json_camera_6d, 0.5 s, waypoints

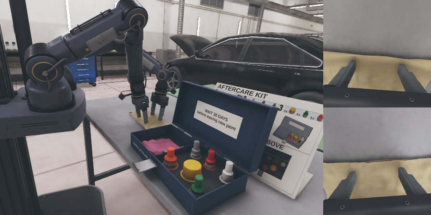R -102 56 1013, 10 91 40, -50 -30 81, 79. L -30 45 1053, -19 96 22, 50 29 -82, 80. Base. Camera 403, 4 -95 -32
{"right": {"position": [-0.102, 0.056, 1.013], "rotation": [-0.861, 0.282, -0.423, -0.498, -0.300, 0.814], "gripper": 0.079}, "left": {"position": [-0.030, 0.045, 1.053], "rotation": [0.844, 0.045, 0.535, 0.501, 0.291, -0.815], "gripper": 0.080}, "base": [0.000, 0.000, 0.000]}

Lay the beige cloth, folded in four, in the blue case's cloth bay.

{"right": {"position": [-0.102, 0.064, 1.016], "rotation": [-0.862, 0.283, -0.420, -0.495, -0.300, 0.815], "gripper": 0.079}, "left": {"position": [-0.031, 0.055, 1.056], "rotation": [0.847, 0.047, 0.530, 0.495, 0.294, -0.817], "gripper": 0.080}, "base": [0.000, 0.000, 0.000]}
